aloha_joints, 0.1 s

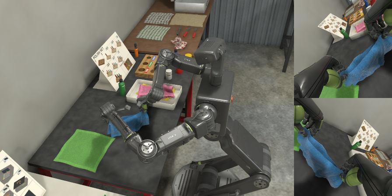R joints 109 -7 -98 96 -102 106 -50, 417 77 115, 4 -3 -100, 84 -54 5, 3, tips 12 42 123, 18 59 125, 4 61 125, -13 54 121, -27 56 109. L joints 78 49 -62 85 97 -71 -26, 556 210 117, 4 -4 -100, -52 85 -6, 0, tips 19 -44 122, 22 -60 126, 4 -58 124, -13 -54 122, -28 -56 109. Torso joints 341. Base. Camera -70 1254 1206, 28 -74 -61, -95 -31 -6
[1.359, 0.858, -1.081, 1.490, 1.689, -1.242, -0.462, 0.00, 0.019, -0.044, 0.122, 0.022, -0.060, 0.126, 0.004, -0.058, 0.124, -0.013, -0.054, 0.122, -0.028, -0.056, 0.109, 1.897, -0.114, -1.706, 1.669, -1.781, 1.845, -0.867, 0.03, 0.012, 0.042, 0.123, 0.018, 0.059, 0.125, 0.004, 0.061, 0.125, -0.013, 0.054, 0.121, -0.027, 0.056, 0.109, 0.341, 0.000, 0.000, 0.000]

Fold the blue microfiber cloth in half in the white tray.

[1.358, 0.859, -1.080, 1.492, 1.689, -1.242, -0.462, 0.00, 0.017, -0.055, 0.117, 0.021, -0.049, 0.122, 0.004, -0.056, 0.123, -0.013, -0.054, 0.122, -0.028, -0.056, 0.109, 1.898, -0.115, -1.706, 1.668, -1.780, 1.846, -0.867, 0.00, 0.019, 0.072, 0.107, 0.020, 0.040, 0.117, 0.004, 0.051, 0.121, -0.013, 0.054, 0.121, -0.027, 0.056, 0.109, 0.341, 0.000, 0.001, -0.004]
